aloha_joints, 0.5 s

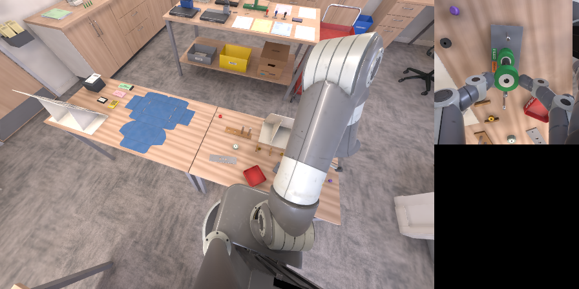R joints -15 38 -49 131 43 41 114, 400 -186 957, -2 1 -100, -94 35 2, 35, tips 0 -31 176, 30 103 172, 0 28 178, -30 102 173. Torso joints 872. Base. Camera 2 177 1722, 45 15 -88, 31 -95 0
[-0.265, 0.668, -0.854, 2.292, 0.759, 0.714, 1.991, 0.23, 0.000, -0.031, 0.176, 0.030, 0.103, 0.172, 0.000, 0.028, 0.178, -0.030, 0.102, 0.173, 0.872, 0.000, 0.000, 0.000]

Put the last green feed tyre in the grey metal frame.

[-0.237, 0.692, -0.819, 2.290, 0.808, 0.689, 1.964, 0.13, 0.000, -0.026, 0.175, 0.030, 0.103, 0.172, 0.000, 0.021, 0.176, -0.030, 0.102, 0.173, 0.872, 0.000, 0.000, 0.000]
